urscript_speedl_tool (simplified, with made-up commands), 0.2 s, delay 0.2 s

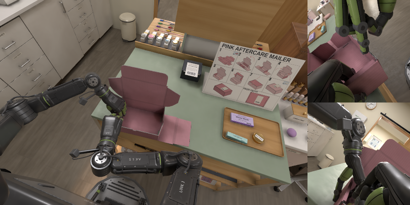R -152 624 303, 1 80 60, 3 -60 80, 0, tips 21 44 80, 17 47 124, 6 43 75, -10 40 66, -22 39 60. L -154 699 370, -2 99 -10, -92 2 38, 3, tips 16 -41 124, 22 -60 125, 5 -58 124, -12 -55 121, -28 -58 109. Base. Camera 1580, 5 83 55, 100 -5 0

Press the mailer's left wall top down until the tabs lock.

right: speedl(in_tool([0.005, 0.029, 0.010, 0.31, -0.04, 0.04]), a=5)
right: rq_move(255)
right: set_thumb([0.000, 0.000, 0.000])
right: set_index([0.000, 0.000, 0.000])
right: set_middle([0.000, 0.000, 0.000])
right: set_ring([0.000, 0.000, 0.000])
right: set_little([0.000, 0.000, 0.000])
left: speedl(in_tool([-0.001, 0.002, 0.001, 0.00, 0.00, 0.00]), a=5)
left: rq_move(255)
left: set_thumb([0.000, 0.000, 0.000])
left: set_index([0.000, 0.000, 0.000])
left: set_middle([0.000, 0.000, 0.000])
left: set_ring([0.000, 0.000, 0.000])
left: set_little([0.000, 0.000, 0.000])
set_base([0.000, 0.000, 0.00])
